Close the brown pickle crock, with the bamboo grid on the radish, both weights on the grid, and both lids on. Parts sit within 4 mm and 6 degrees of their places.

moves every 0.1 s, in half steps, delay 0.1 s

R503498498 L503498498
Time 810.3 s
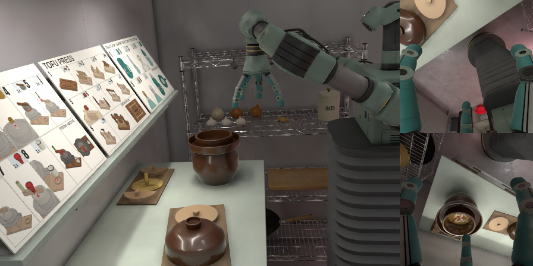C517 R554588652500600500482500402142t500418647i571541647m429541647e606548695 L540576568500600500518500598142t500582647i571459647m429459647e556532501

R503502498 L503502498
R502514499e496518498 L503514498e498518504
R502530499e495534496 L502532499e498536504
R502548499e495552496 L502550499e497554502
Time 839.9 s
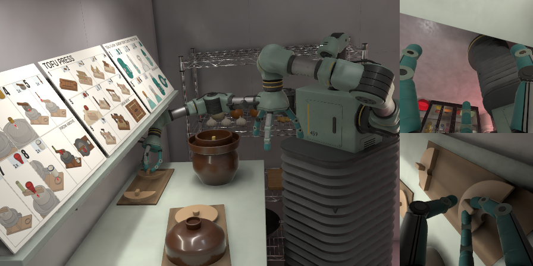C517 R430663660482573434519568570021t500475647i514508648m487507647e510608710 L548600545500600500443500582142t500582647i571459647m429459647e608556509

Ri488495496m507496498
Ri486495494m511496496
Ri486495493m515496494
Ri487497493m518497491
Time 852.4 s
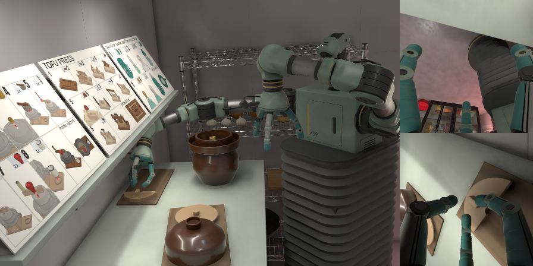C517 R425657610484572433518569570033t500475647i522512646m479512647e499606681 L548600544500600500443500582142t500582647i571459647m429459647e608556509

hold
hold
hold
R504504495
R502512493
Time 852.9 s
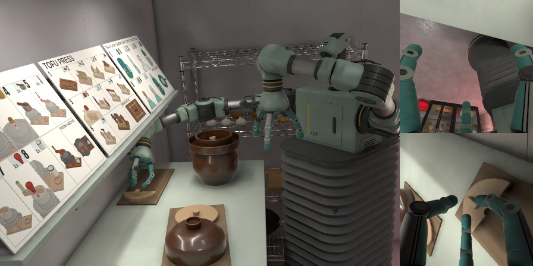C517 R425658610484573433517569571033t500475647i522512646m479512647e498606679 L548600545500600500443500582142t500582647i571459647m429459647e607556509

R503520490
R503520490
R502516493
R502510496
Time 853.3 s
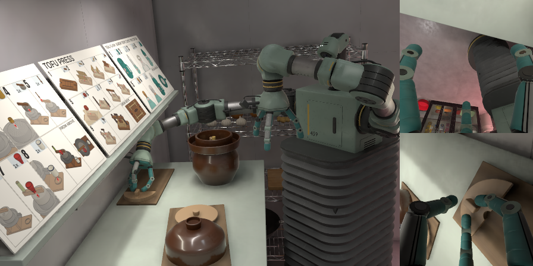C517 R424662609484573433517569571033t500475647i522512646m479512647e498608677 L548600545500600500443500582142t500582647i571459647m429459647e607556509

hold
hold
hold
Ri492496501m508496500
Rm508496501
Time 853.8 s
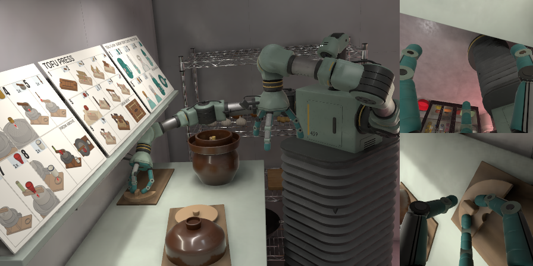C517 R424663608484573433517569570033t500475647i521512646m479512647e498609676 L548600545500600500443500582142t500582647i571459647m429459647e607556509

Ri492496500m508495500
Ri493496499m506496499
hold
Ri492496498m507496498
Ri490495497m510495496
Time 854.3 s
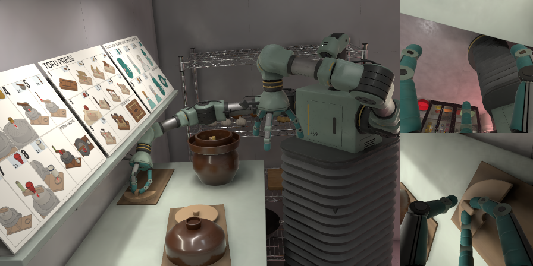C517 R424663608484573433517569571021t500475647i514507648m486507648e498609676 L548600545500600500443500582142t500582647i571459647m429459647e607556509

Ri488495495m513494495
Ri486495493m515495493
Ri484496492m517496492
Ri484498492m518498491
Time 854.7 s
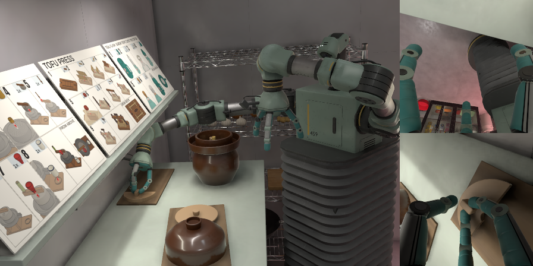C517 R424663608484573433517569571018t500475647i512505648m487505648e498609676 L548600545500600500443500582142t500582647i571459647m429459647e608556509

hold
hold
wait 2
R506492501
hold
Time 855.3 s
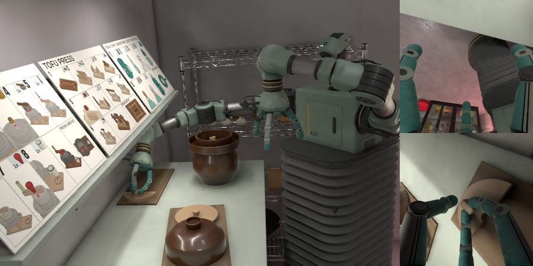C517 R424663608484573433517569571018t500475647i513506648m488506648e498609676 L548600545500600500443500582142t500582647i571459647m429459647e608556509

hold
hold
R507486500 L528488494
R510480500 L553478488500498500500
